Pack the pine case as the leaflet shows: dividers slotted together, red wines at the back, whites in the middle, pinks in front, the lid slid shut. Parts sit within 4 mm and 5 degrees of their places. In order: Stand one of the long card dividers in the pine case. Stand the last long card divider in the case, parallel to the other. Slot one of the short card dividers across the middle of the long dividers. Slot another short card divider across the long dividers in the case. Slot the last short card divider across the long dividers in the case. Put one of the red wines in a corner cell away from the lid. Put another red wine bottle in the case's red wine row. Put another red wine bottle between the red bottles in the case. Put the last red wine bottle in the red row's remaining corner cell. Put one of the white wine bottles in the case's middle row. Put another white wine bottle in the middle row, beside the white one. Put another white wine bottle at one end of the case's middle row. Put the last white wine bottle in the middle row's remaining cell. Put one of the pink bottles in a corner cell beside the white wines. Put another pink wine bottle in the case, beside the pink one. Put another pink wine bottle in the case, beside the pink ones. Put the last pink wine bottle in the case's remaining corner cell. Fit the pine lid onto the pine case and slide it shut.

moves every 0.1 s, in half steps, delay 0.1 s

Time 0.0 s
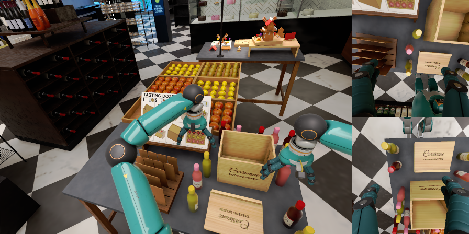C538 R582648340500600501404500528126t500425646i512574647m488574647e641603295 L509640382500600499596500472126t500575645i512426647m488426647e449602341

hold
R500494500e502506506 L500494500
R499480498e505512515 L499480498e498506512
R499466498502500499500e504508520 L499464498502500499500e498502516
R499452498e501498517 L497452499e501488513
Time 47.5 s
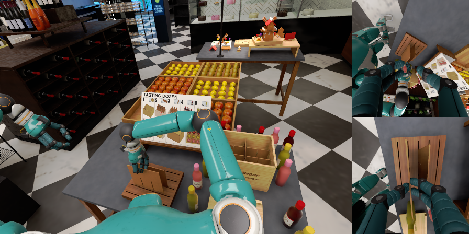C538 R444670379500600500535500594000t500492645i512506646m488506645e517605372 L377620379550587506488500599026t500522646i512479647m488479647e337585303

R536388508500488500500e536444489
R539388509500486500500e535446485
R543390510499484498500
R557398515501480497500
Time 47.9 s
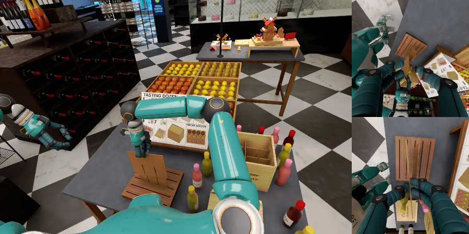C538 R453643381500600501523499597000t500492645i512506646m488506645e527589369 L377620379550587506488500599026t500522646i512479647m488479647e337585303

R573412518502474499500
R592434521502468499500
R605458526502462499500
R612482528500460500500e594506477
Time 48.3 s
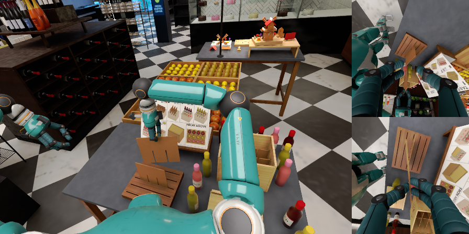C538 R469629385500600503504497600000t500492645i512505646m488506645e538585366 L377620379550587506488500599026t500522646i512479647m488479647e337585303

R616496526500460500500e596512470
R619500527502458499500e592518467
R617498528503458501500e585518461
R617504528502458499500e578520460
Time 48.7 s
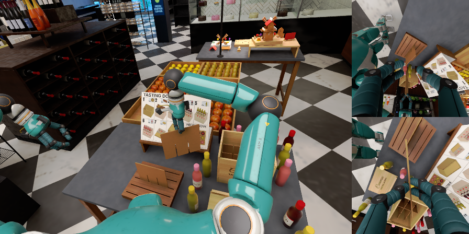C538 R498628392498600503469496595000t500492645i512505646m488506645e564589358 L377620379549587505488500599026t500522646i512479647m488479647e337585303

R617500528503458501500e572516456
R616504526502458499500e565516454
R617500528503458501500
R617498528503458501500
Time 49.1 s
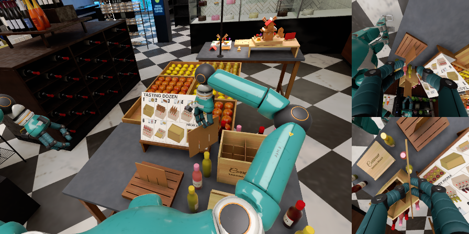C538 R521628397496600505444494583000t500492645i512505646m488506645e576592350 L377620379549587506488500599026t500522646i512479647m488479647e337585303

R616502526501458502500
R604502525501462502500
R592502521502466499500
R573500517502474499500
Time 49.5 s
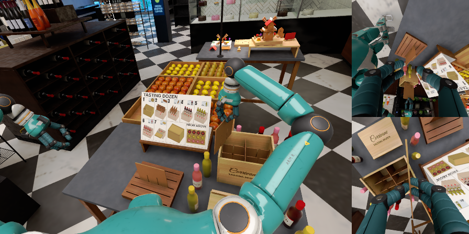C538 R545628403493600504423492563000t500492645i512505646m488506645e585594342 L377620379549587506488500599026t500522646i512479647m488479647e337585303

R553500512500480500500
R534500507500488500500
R518500505502494499500
R508500503502496499500
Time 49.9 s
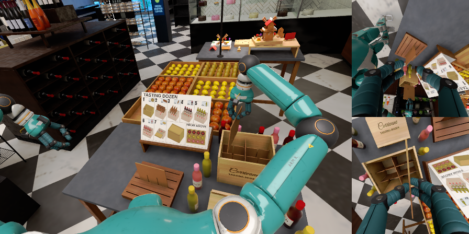C538 R555628406492600504415491552000t500492645i512505646m488506645e587596339 L377620379549587506488500599026t500522646i512479647m488479647e337585303

R504500500
hold
hold
hold
R497516503498502496500
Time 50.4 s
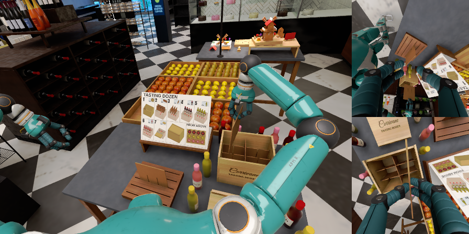C538 R556628406492600504415491551000t500492645i512505646m488506645e588596339 L377620379549587506488500599026t500522646i512479647m488479647e337585303

R497532503496502495500e498504505
R497538503497502497500e501504502
R498536501499500498500
R499532498500494500500
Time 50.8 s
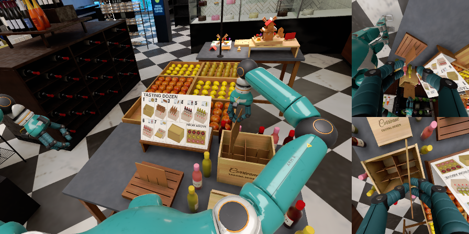C538 R555634407495600502415495552000t500492645i512505646m488506645e588597340 L377620379549587505488500599026t500522646i512479647m488479647e337586303

R501528497500486500500
R500522500500478500500
R500520500500474500500
R500522500500478500500
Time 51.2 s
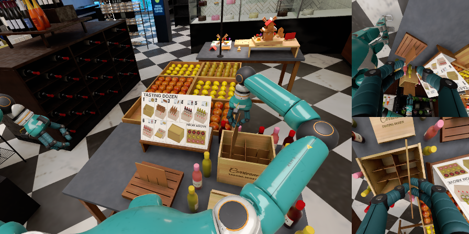C538 R556640406495600502410495544000t500492645i512505646m488506645e588598339 L377620379549587506488500599026t500522646i512479647m488479647e337585303

R500526500500484500500
R500534500
R500540500
R500548500
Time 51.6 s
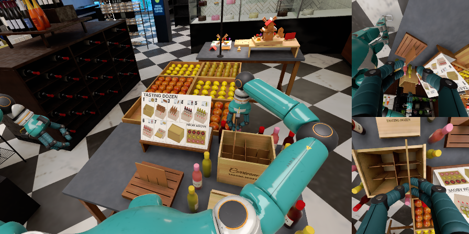C538 R555647406495600501405495532000t500492645i512505646m488506645e589601339 L377620379549587506488500599026t500522646i512479647m488479647e337585303

R502558499
R502564499
R500566500
R499568498
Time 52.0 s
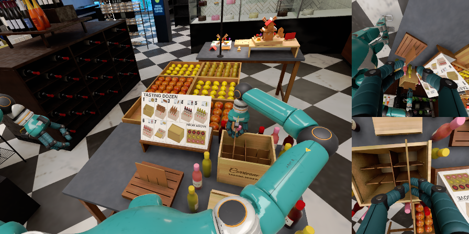C538 R556658406495600501406495532000t500492645i512505646m488506645e590604338 L377620379549587506488500599026t500522646i512479647m488479647e337586303

R500568500e502516499
R500566500e501514502
R500562500
R499556498
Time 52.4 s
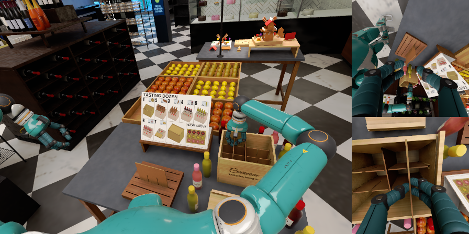C538 R556672407495600501406495533000t500492645i512505646m488506645e591608339 L377620379549587506488500599026t500522646i512479647m488479647e337585303

R500540500
R500532500
R500526500
R500514500
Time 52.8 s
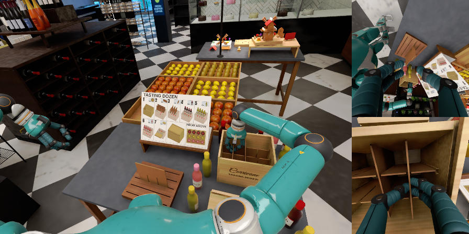C538 R555683406495600501406495533000t500492645i512505646m488506645e591612340 L377620379549587506488500599026t500522646i512479647m488479647e337585303

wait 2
Rt500512494i500489495m500491496
Rt500499500i500499500m500499500
Rt500498500i500501500m500501500
Rt500498500i500503500m500503500
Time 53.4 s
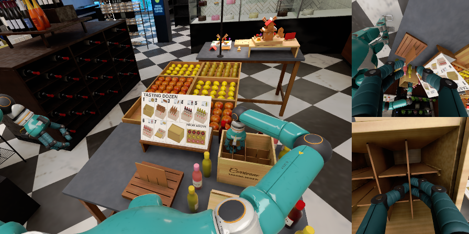C538 R555684406495600501406495532000t500491645i512506647m488507646e591613340 L377620379549587506488500599026t500522646i512479647m488479647e337585303

Rt500497500i500504500m500504500
Rt500495500i500508500m500506500
R500500500
Rt500498500m500504501
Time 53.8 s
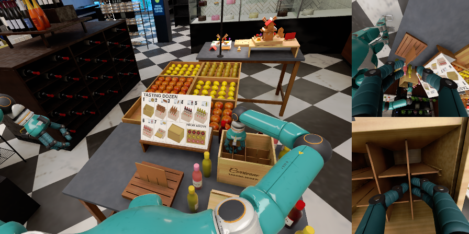C538 R555685406495600501406495533008t500486645i512511647m488511646e591613340 L377620379549587505488500599026t500522646i512479647m488479647e337585303

Rt500499500i500502500
hold
R500486500
R500460500
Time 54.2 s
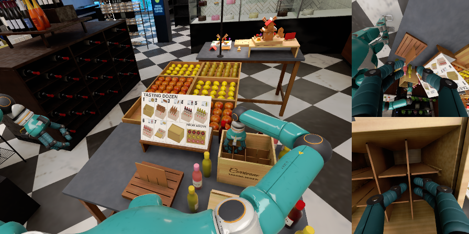C538 R556684406495600501406495532013t500484645i512515647m488514647e591613340 L377620379549587506488500599026t500522646i512479647m488479647e337585303

R500436500
R499422498
R483430496500508500500
R456454495500520500500
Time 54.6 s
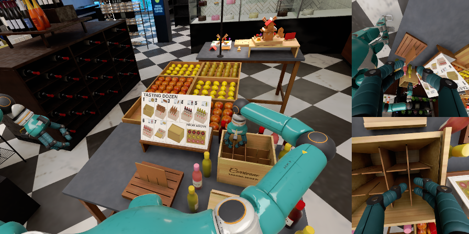C538 R556672406495600501406495533013t500484645i512515647m488514647e591609338 L377620379549587506488500599026t500522646i512479647m488479647e337585303

R429478492499530498500
R407494486499540498500e475494533
R393500485499546498500
R386500484499548498500
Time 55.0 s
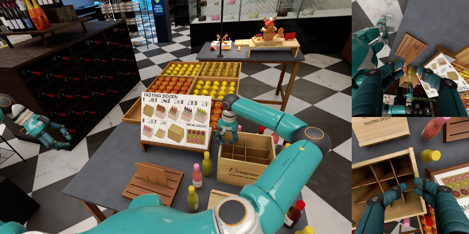C538 R541666404496600502415495552013t500484645i512515647m488514647e588607342 L377620379549587505488500599026t500522646i512479647m488479647e337586303

R386502484499550498500
R389502485500550500500
R388502483498550501500e438502553
R386500484498550501500e429498552
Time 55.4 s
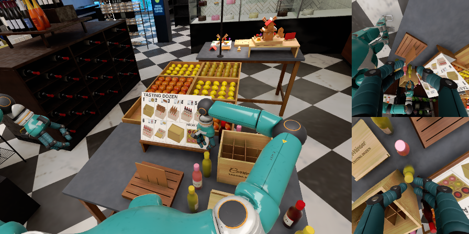C538 R517666400498600503439497579013t500484645i512515647m488514647e578608354 L377620379549587505488500599026t500522646i512479647m488479647e337586303

R386500484500550500500
R386502484499550498500
R388502483497550499500
R388502483498550501500
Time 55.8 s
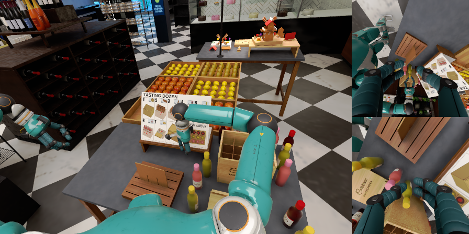C538 R488666396500600502477498597013t500484645i512515647m488514647e555609367 L377620379549587505488500599026t500522646i512479647m488479647e337585303

R388502483500550500500
R386502484500548500500e399494524
R391502484501548502500
R398504485501546502500
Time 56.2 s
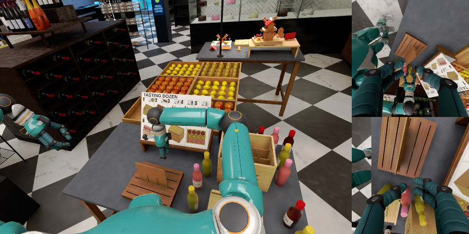C538 R464667392500600501514499599013t500484645i512515647m488514647e533608373 L377620379549587506488500599026t500522646i512479647m488479647e337585303

R421516488498536501500
R450530491500522500500
R476532495501510502500
hold
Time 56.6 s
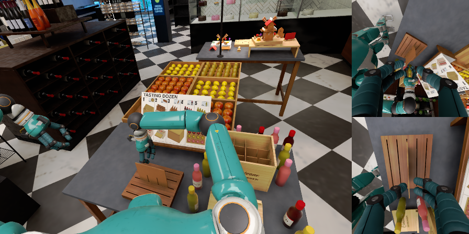C538 R449671389501600500537500593013t500484645i512515647m488514647e521612373 L377620379549587505488500599026t500522646i512479647m488479647e337585303

hold
R500500500500500500500
hold
hold
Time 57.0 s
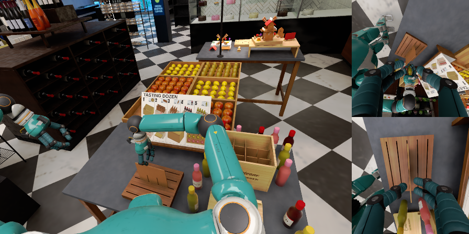C538 R448672389500600500537500593013t500484645i512515647m488514647e521612373 L377620379549587506488500599026t500522646i512479647m488479647e337585303

R496522495t500498500i500502500m500503500
R494544492
R495554493i500502500
R497546497
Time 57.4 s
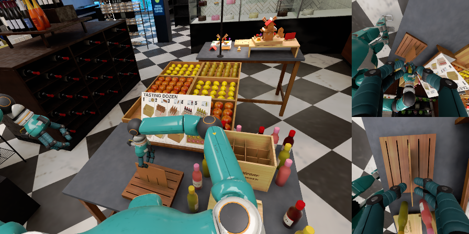C538 R448679388500600500537500593016t500483645i512516647m488516647e520616373 L377620379549587505488500599026t500522646i512479647m488479647e337585303

R499528498
R500510500
hold
hold
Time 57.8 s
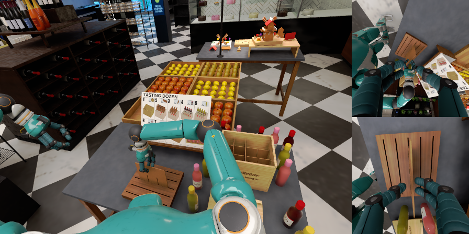C538 R447684388500600500537500593017t500483645i512517647m488517647e520618373 L377620379549587506488500599026t500522646i512479647m488479647e337585303

Rt500503500i500495500m500496500
Rt500504500m500495500
Ri500495500m500495500
Rt500504501i500494500m500495500
Rt500504501i500494500m500495500
